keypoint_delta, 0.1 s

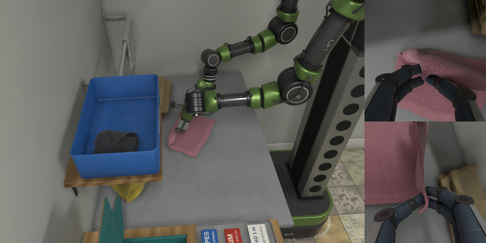R 2 929 1108, -68 70 -23, -73 -63 24, 0, tips 0 -6 141, 12 7 144, -12 6 144. L -35 928 950, -35 93 9, 23 0 97, 0, tips 0 6 142, 12 -10 145, -12 -8 145. Base. Camera 1001, -2 68 73, 100 3 0

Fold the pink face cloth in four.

R536505493496498498491491500t500515492i500490495m500488494 L528500493510505498510505498t500484492i500515493m500514494 B500500500
